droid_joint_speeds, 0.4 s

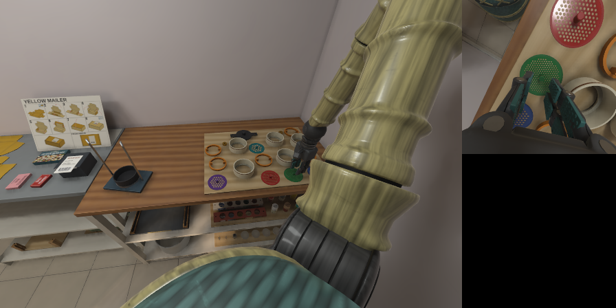R joints 168 38 -60 127 -26 -15 70, 281 -687 61, 1 0 -100, 93 -37 1, 32. Torso joints 673. Base. Head -44 43. Camera 109 -58 677, 53 -51 -68, -69 -72 0

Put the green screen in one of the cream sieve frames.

[-0.13, 0.11, 0.04, -0.04, 0.00, 0.12, 0.00, 0.71, 0.000, 0.000, 0.000, 0.000, 0.00, 0.00]
